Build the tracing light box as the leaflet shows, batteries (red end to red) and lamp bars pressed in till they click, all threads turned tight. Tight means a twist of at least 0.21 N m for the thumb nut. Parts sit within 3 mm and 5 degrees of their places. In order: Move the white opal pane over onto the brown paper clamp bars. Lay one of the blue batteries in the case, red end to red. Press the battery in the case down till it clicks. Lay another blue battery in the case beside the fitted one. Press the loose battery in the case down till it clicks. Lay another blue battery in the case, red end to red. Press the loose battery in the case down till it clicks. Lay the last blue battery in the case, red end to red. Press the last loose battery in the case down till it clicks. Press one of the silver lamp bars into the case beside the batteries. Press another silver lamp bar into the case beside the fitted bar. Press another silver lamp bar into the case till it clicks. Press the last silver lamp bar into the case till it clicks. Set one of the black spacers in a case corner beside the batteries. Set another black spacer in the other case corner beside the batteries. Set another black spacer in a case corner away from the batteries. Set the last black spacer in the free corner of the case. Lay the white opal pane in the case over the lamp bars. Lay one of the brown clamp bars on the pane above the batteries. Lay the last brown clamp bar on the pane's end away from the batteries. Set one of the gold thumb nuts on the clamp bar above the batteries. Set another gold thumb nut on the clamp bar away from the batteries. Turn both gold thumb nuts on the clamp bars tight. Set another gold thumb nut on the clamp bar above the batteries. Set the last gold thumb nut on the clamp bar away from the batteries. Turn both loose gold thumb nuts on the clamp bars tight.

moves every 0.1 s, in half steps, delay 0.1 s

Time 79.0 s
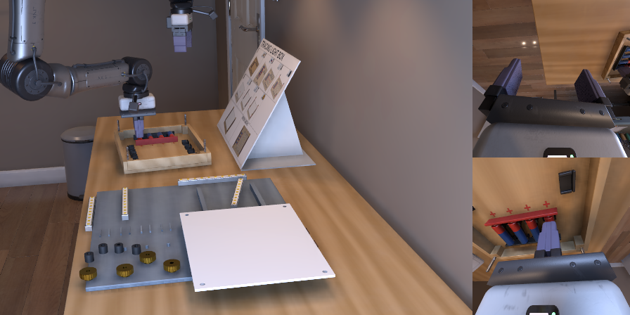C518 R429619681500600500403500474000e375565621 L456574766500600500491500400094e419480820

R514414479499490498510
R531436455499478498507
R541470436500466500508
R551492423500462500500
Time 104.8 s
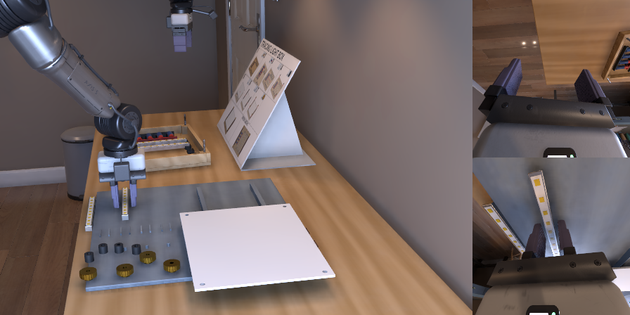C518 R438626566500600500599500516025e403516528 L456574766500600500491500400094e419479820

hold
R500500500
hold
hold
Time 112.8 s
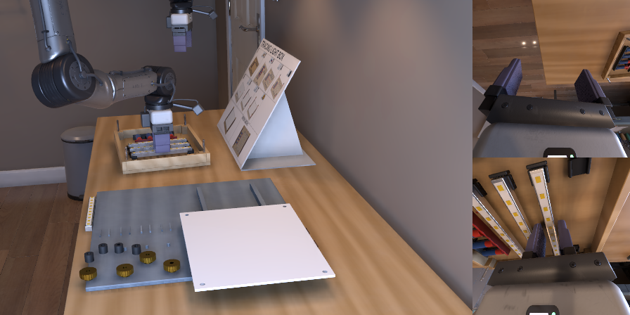C518 R449619649500600500525500403025e409561578 L456574766500600500491500400094e419479820

R493416472500488500500e512480457
R486440447500476500500e504470438
R478474428500466500500e496460421
R475494418500462500500
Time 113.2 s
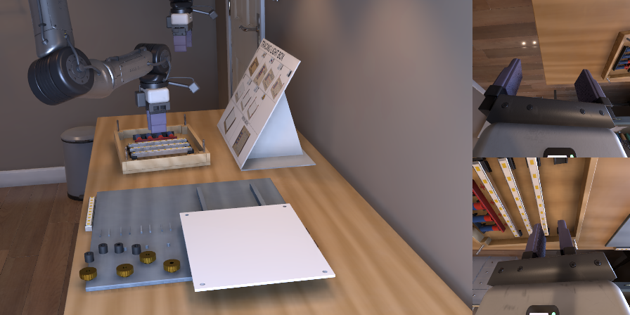C518 R446607639500600500541500409025e410555566 L456574766500600500491500400094e419479820

R474500416500462500500
R477500416500462500500
R475500418498462501497
R477500416498462501500
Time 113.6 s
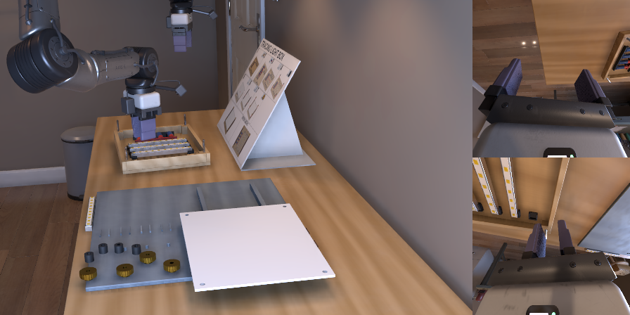C518 R440606622500600500564500423025e407544549 L456574766500600500491500400094e419479820

R477500416500460500500
R475500418500460500500
R475500418500462500500
R475500418500462500500
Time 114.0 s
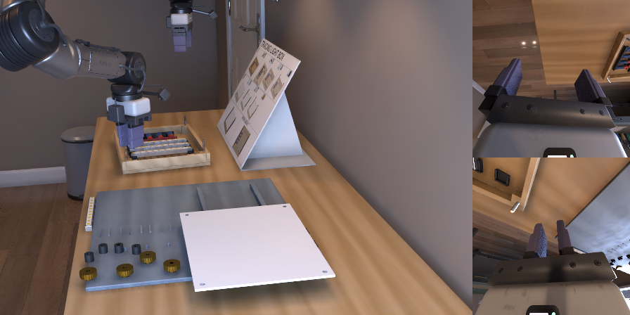C518 R435606604500600500584500445022e403529535 L456574766500600500491500400094e419479820

R477500416500462500500
R475500418500462500500
R475500418500462500500
R475500418500462500500
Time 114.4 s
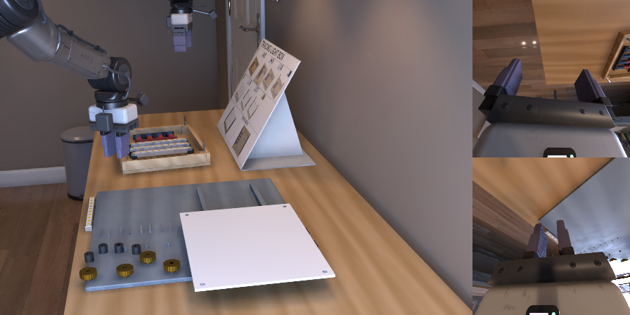C518 R430606587500600500596500471022e398514526 L456574766500600500491500400094e419479820

R478500418500462500497
R475500418498462501497
R475504418498462501500
R478518421500462500500
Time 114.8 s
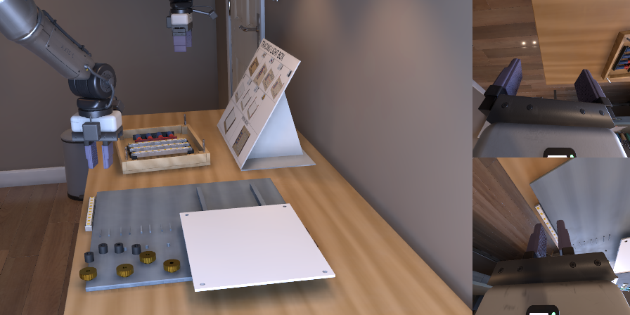C518 R425606571500600500600500495022e395504522 L456574766500600500491500400094e419479820

R480532427500466500500
R484544451500478500500
R493548478500488500500
R499532496
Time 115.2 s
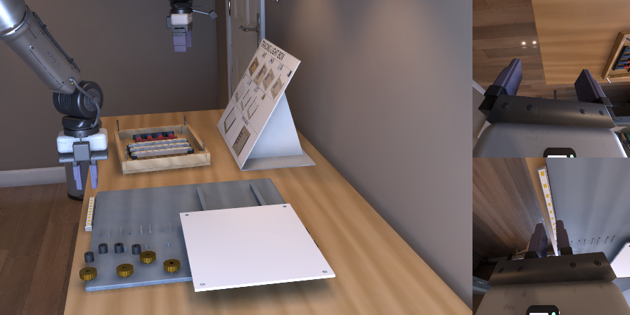C518 R421614558500600500599500516019e394499520 L456574766500600500491500400094e419479820

hold
R499500498
hold
hold
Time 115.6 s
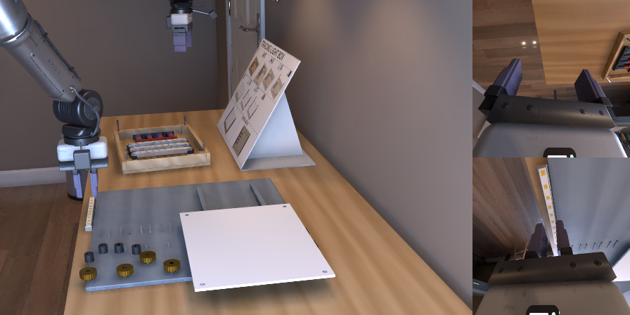C518 R421616558500600500599500517019e394502521 L456574766500600500491500400094e419479820

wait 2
R500512500
R501524502
R501532502
R503534500
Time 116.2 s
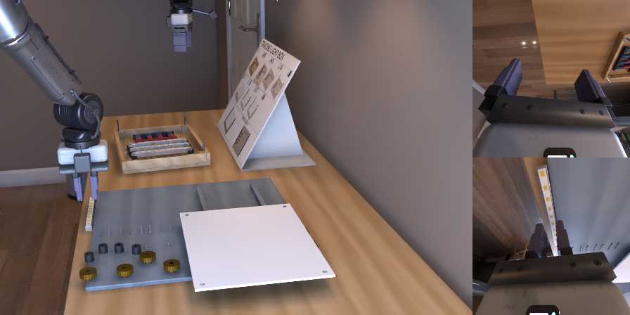C518 R421619558500600500599500517019e394504522 L456574766500600500491500400094e419479820

R502532499500502500500
R500526500
R493514498
R488506497
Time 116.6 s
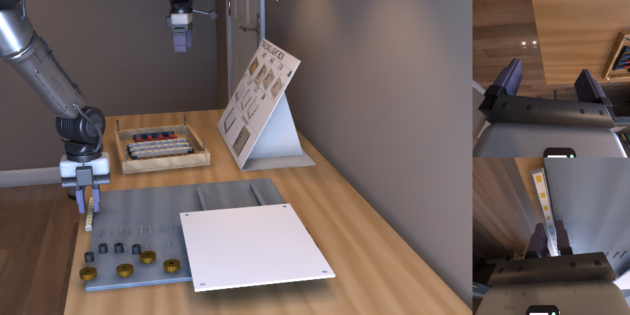C518 R421626558500600500599500516019e395510524 L456574766500600500491500400094e419479820

R483500495
R483500498
R489506499
R497512500
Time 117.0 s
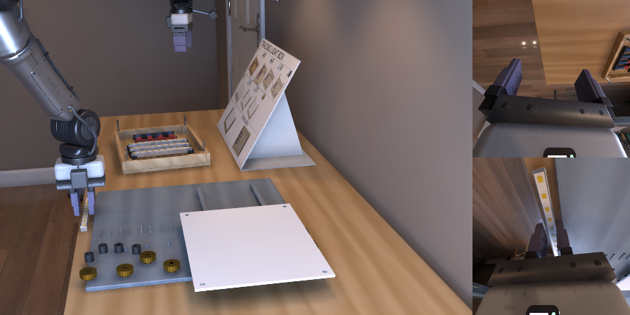C518 R418626558500600500599500516019e394510524 L456574766500600500491500400094e419479820

hold
hold
hold
R500500500500500500481
R500500500
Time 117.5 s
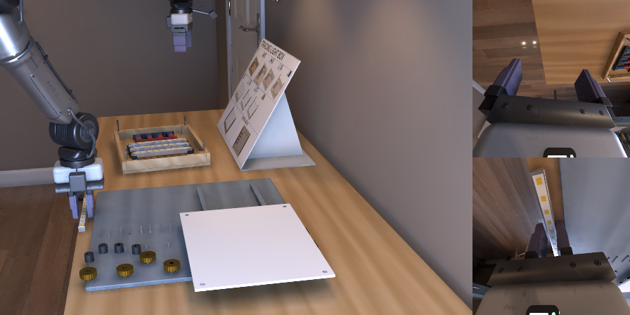C518 R418628558500600500599500516019e394511524 L456574766500600500491500400094e419479820

hold
hold
hold
hold
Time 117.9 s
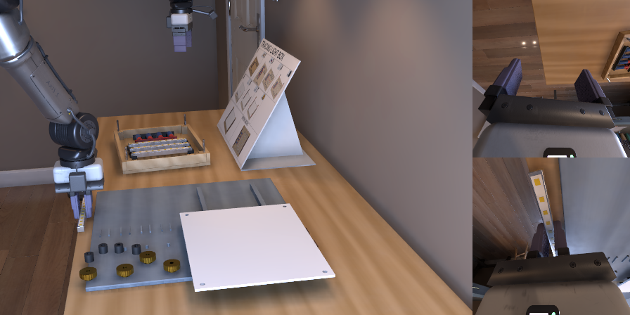C518 R418628558500600500599500516013e394510524 L456574766500600500491500400094e419479820

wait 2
R500478500
R500454500
R500426500
R502410506500504500500
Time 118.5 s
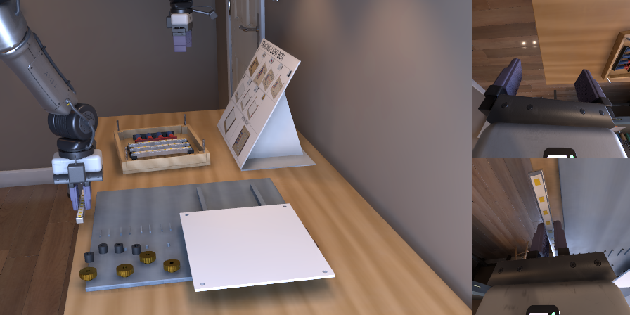C518 R418619558500600500599500516013e393503522 L456574766500600500491500400094e419479820

R512420528500514500500
R522446554500526500500
R528474570500534500500
R529492572500538500500e520542512
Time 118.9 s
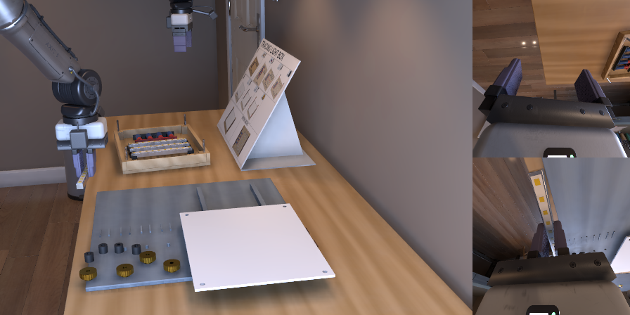C518 R422606567500600500600500499013e393499520 L456574766500600500491500400094e419479820

R529500572500538500500
R530502573500536500500
R529502574500536500500
R527500573500538500500
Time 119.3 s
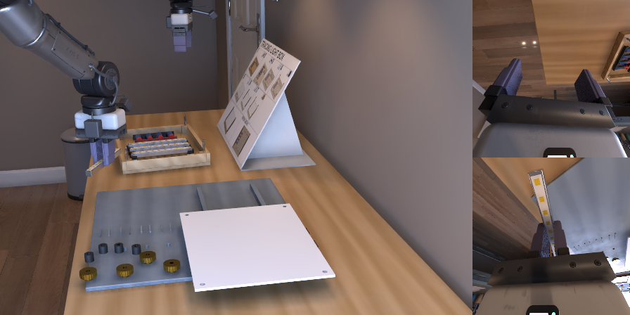C518 R427606580500600500597500475013e397508523 L456574766500600500491500400094e419479820

R529500572502538499500
R528500570502536499500
R529500572500536500500
R529500572500536500500
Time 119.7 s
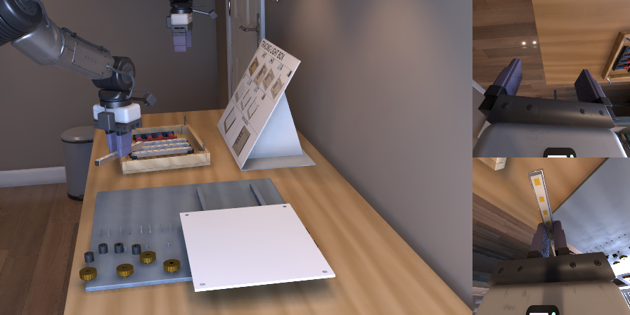C518 R433606595500600500587500450013e400521530 L456574766500600500491500400094e419479820

R529500572500538500500
R526500571500538500500
R527500573500536500500e524558552
R529500572500536500500
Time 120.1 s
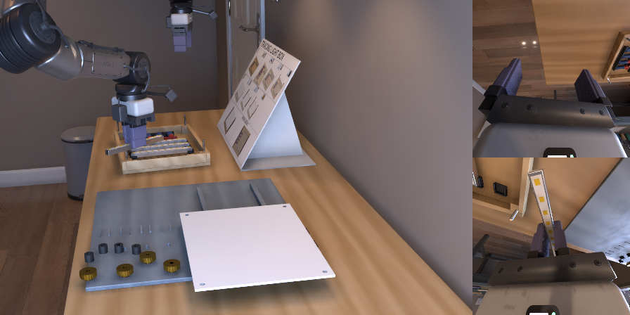C518 R439606611500600500569500428013e404534539 L456574766500600500491500400094e419479820

R531500570500536500500
R529500572500538500500
R528502570500538500500
R528506570500536500500
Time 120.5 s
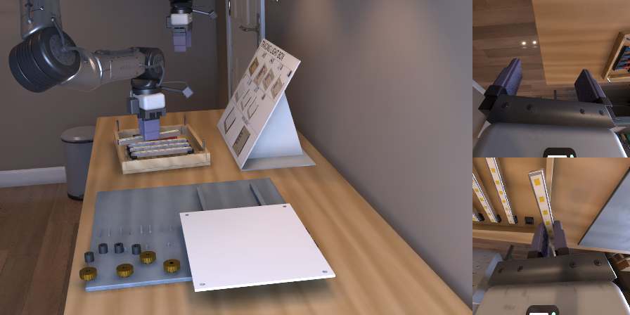C518 R446606626500600500547500412013e409546552 L456574766500600500491500400094e419480820

R526524564500532500500
R521544555502528499500
R512552534502516499500
R504548512500506500500
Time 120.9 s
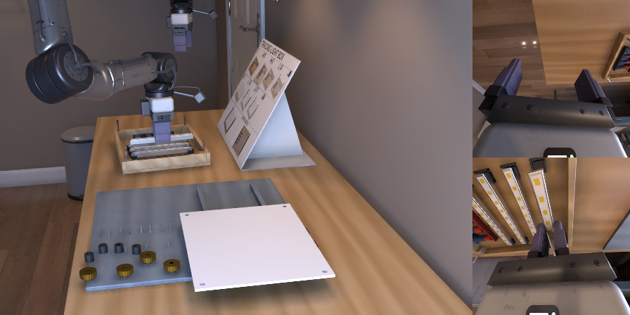C518 R451614639500600500526500403013e411556569 L456574766500600501491500400094e419480820

R501530502
hold
hold
hold
hold
